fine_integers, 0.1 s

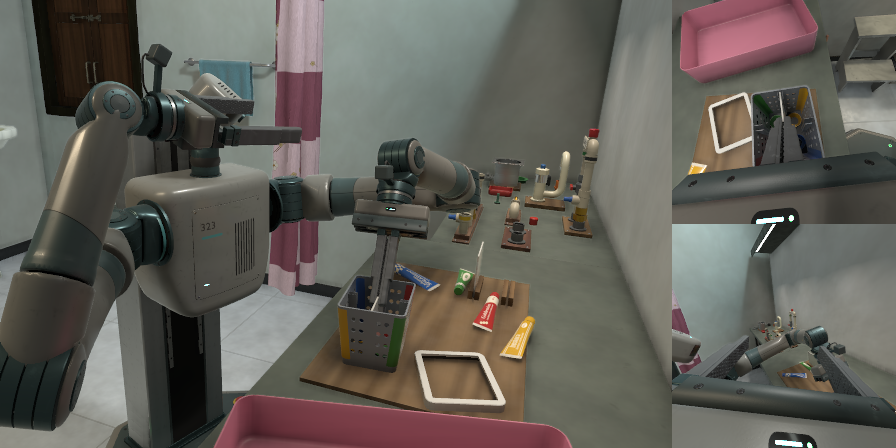R 346 -88 387, 13 99 -7, 96 -15 -23, 128. L 547 -27 107, 23 -52 -82, -92 -40 0, 2. Base. Camera 980 -692 486, -59 75 -30, 77 63 4
34575,-8776,38735,-14543,-10009,-11070,12800,54735,-2699,10705,22780,-14899,7211,227,0,0,0

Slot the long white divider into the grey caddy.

34590,-8794,38729,-14545,-10019,-11076,12800,54749,-2700,10612,22771,-14878,7208,1427,1,0,0
